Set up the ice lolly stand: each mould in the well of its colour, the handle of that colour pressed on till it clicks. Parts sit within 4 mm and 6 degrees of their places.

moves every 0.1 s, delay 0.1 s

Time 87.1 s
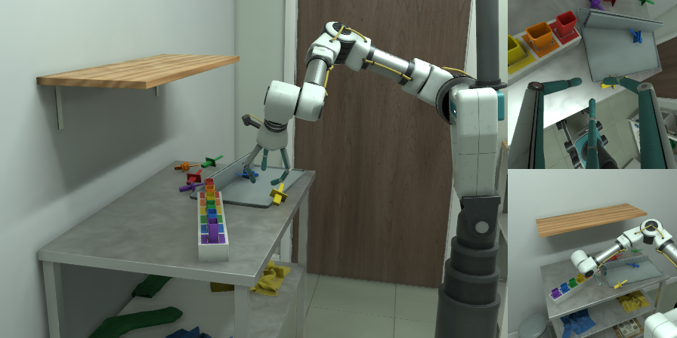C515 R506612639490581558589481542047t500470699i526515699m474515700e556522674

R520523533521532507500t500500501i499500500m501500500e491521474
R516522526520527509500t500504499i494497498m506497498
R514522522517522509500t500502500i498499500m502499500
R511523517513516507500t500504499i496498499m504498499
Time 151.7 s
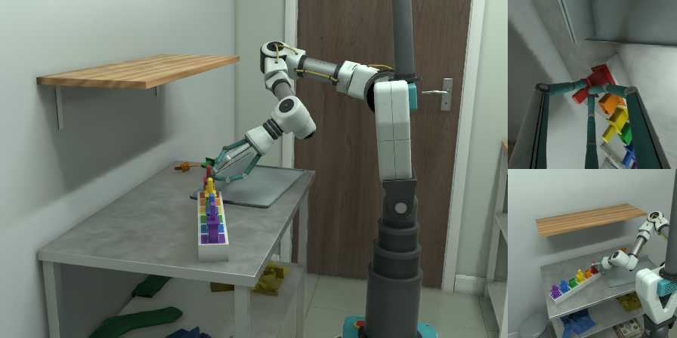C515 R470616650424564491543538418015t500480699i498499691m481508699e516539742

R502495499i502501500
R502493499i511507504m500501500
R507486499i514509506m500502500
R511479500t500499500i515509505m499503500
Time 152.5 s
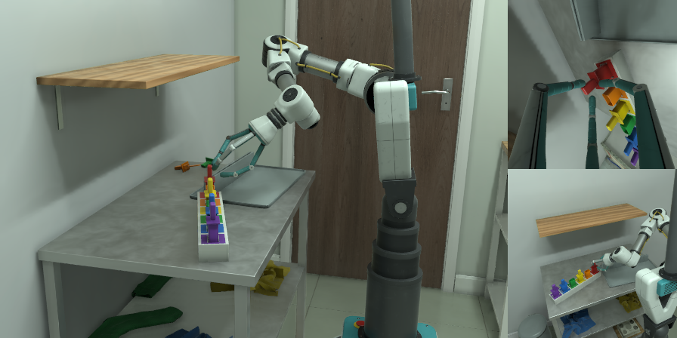C515 R472608651424565490543538418033t500477699i519511699m480512699e518533744

R461475556522504488500t500499500
R460483565525504488500
R463492572525504491500i501501500
R468499576525503493500
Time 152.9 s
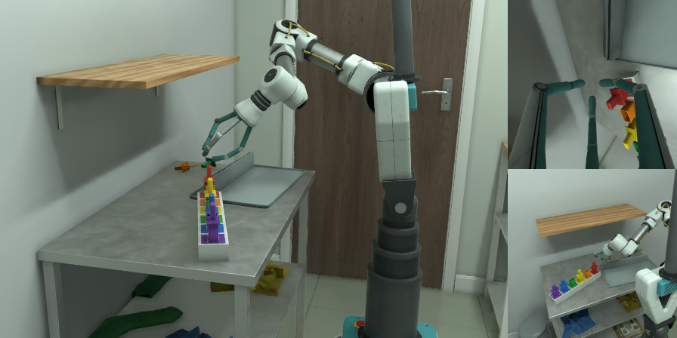C515 R465602664431572504545547424034t500476699i520511699m480512699e526520748

R473506579524501495500e515495519
R476510581522499497500e516501523
R479515582520498497500e517506527
R480518582518496498500e519520538
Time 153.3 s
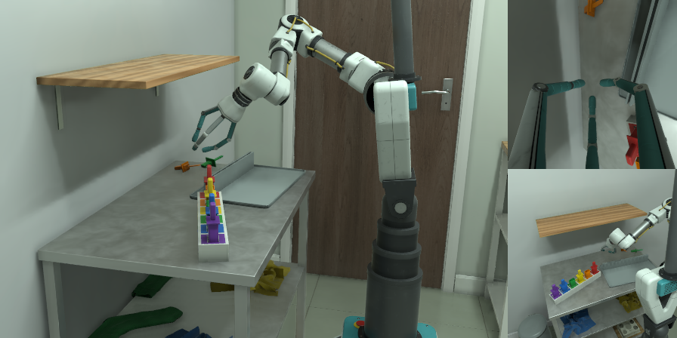C515 R454602693437573526548563439035t500476699i521512699m480512699e531517754

R481521582516495497500e520536545
R480523582514493496500e523547549
R478526581511492494500
R475526579509490493500
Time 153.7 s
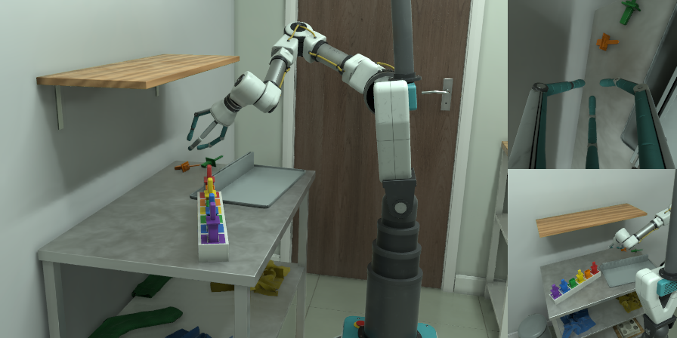C515 R447608719438570536553571453035t500476699i521512699m480512699e537525766

R473526573505487491500e532544541
R472525566501485490500e528544535
R472525557498486490500
R474522547497487491500
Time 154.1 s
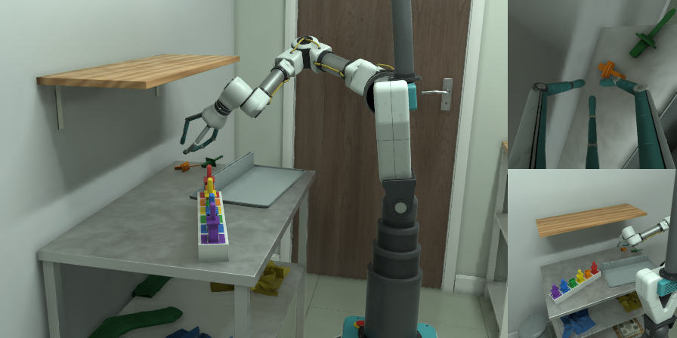C515 R439617742440573533564568465035t500476699i521512699m480512699e546538779

R479518532497491494500
R484517521498494496500
R490511511
R495506505
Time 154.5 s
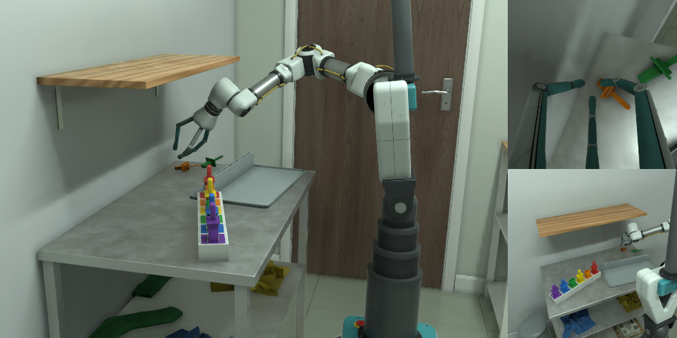C515 R432624754444579524574561471035t500476699i521512699m480512699e549543782

hold
hold
hold
R499506499
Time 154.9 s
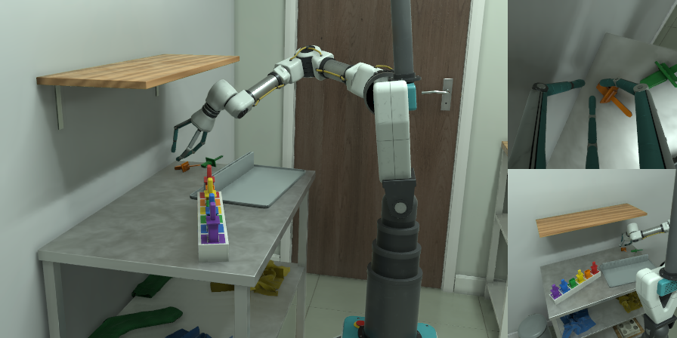C515 R430626756444580523574561471035t500476699i521512699m480512699e548544782

R498512500
R497517501
R497518501
R497517501
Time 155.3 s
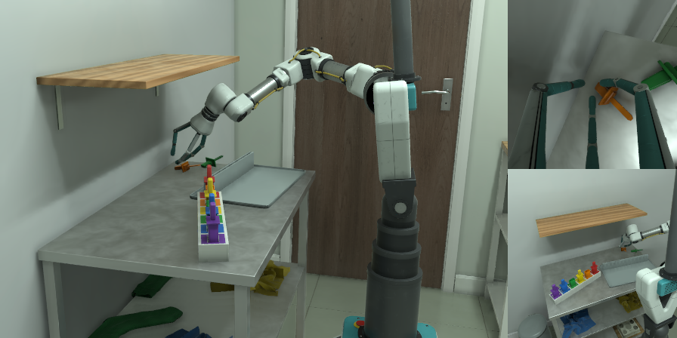C515 R429630756444580523574561471035t500476699i521512699m480512699e548546782

R498514500
R498511500
R499509499
hold
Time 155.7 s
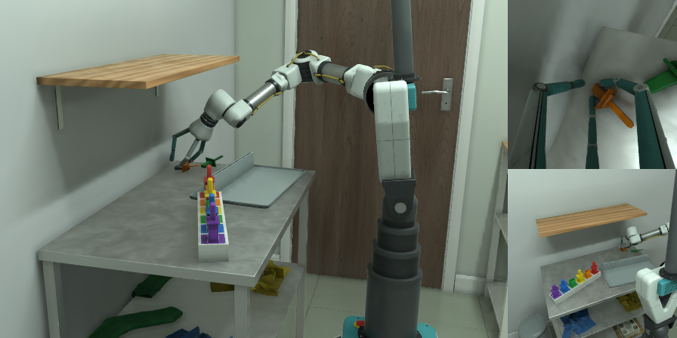C515 R428635757444580523574561471035t500476699i521512699m480512699e546548782

R500502499
hold
Rt500502500i498499500m502499500
Rt500508500i493496500m507496500
Rt500511500i490494500m510494500
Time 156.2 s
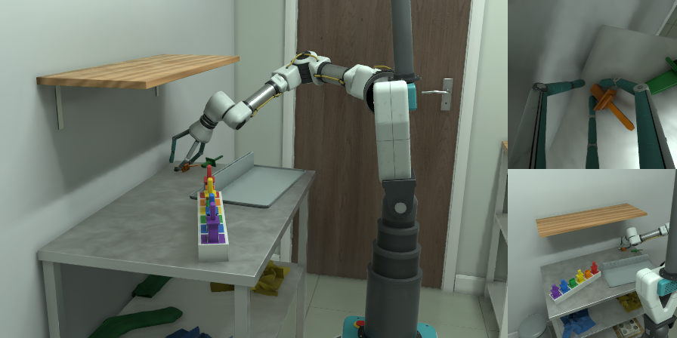C515 R428636757444580523574561471034t500477699i520512699m480512699e546549781

Rt500502500i499499500m501499500
Rt500500499i495498498m505498498
Rt500504497i490495495m511495495
Rt500509496i485493494m515493494
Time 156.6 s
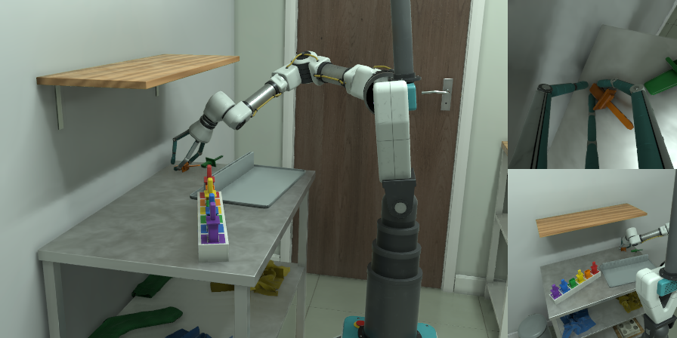C515 R428636757444580523574561471023t500483699i516508700m484508700e546549781

Rt500507498
hold
Rt500501500
R501498499
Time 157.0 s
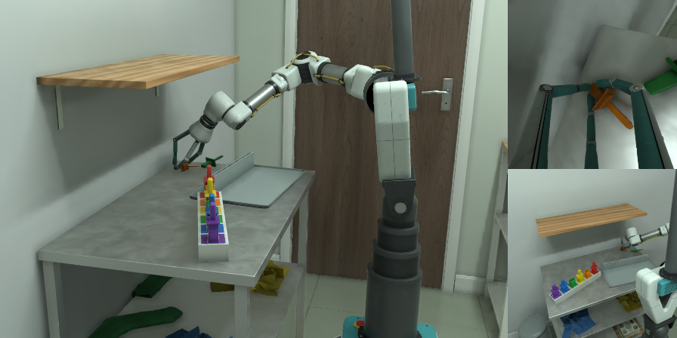C515 R428636757444580523574561471014t500491696i515505698m485504698e546549781

R502494499
R503489498
R504482498
R505477497
R505475497e506488502
